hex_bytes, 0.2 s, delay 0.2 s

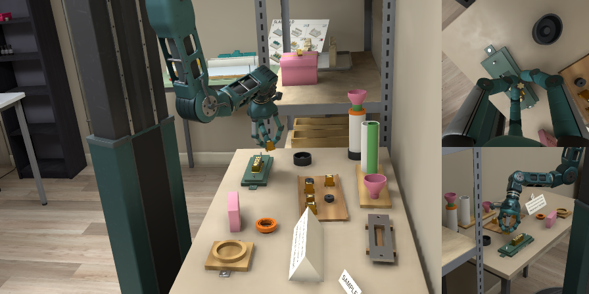R 96 550 1422, 10 99 9, 28 6 -96, 11, tips 0 -3 149, 16 9 152, -17 10 152. Base. Camera 647, -4 36 93, 99 10 0

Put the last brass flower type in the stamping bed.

7A57BC8A782C7149F6FFF800800800800800800800800800800800800
